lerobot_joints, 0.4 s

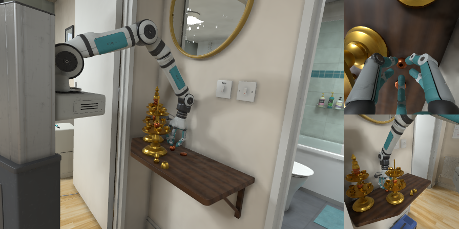R joints 23 56 84 7 49 40, 590 -202 47, -10 14 -98, 36 -92 -17, 39, tips 0 -27 146, 26 -8 146, 16 22 146, -17 22 146, -26 -9 146. Torso joints 732. Base. Camera -397 -694 384, 87 46 -16, 48 -87 9
{"j1.pos": 23.2, "j2.pos": 56.3, "j3.pos": 84.0, "j4.pos": 7.0, "j5.pos": 48.6, "j6.pos": 40.3, "grip.pos": 25, "thumb_x.pos": 0.0, "thumb_y.pos": -27.3, "thumb_z.pos": 146.2, "index_x.pos": 26.3, "index_y.pos": -8.5, "index_z.pos": 146.3, "middle_x.pos": 16.4, "middle_y.pos": 22.2, "middle_z.pos": 146.2, "ring_x.pos": -16.5, "ring_y.pos": 22.2, "ring_z.pos": 146.3, "little_x.pos": -26.0, "little_y.pos": -8.5, "little_z.pos": 146.4, "t1.pos": 732.0, "forward.pos": 0.0, "left.pos": 0.0, "turn_left.pos": 0.0}

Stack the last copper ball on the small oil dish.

{"j1.pos": 23.2, "j2.pos": 57.1, "j3.pos": 83.9, "j4.pos": 7.2, "j5.pos": 47.7, "j6.pos": 40.0, "grip.pos": 25, "thumb_x.pos": 0.0, "thumb_y.pos": -27.3, "thumb_z.pos": 146.2, "index_x.pos": 27.0, "index_y.pos": -8.3, "index_z.pos": 146.3, "middle_x.pos": 16.6, "middle_y.pos": 22.5, "middle_z.pos": 146.3, "ring_x.pos": -17.4, "ring_y.pos": 22.9, "ring_z.pos": 147.2, "little_x.pos": -26.4, "little_y.pos": -8.8, "little_z.pos": 146.5, "t1.pos": 731.9, "forward.pos": 0.0, "left.pos": 0.0, "turn_left.pos": 0.0}
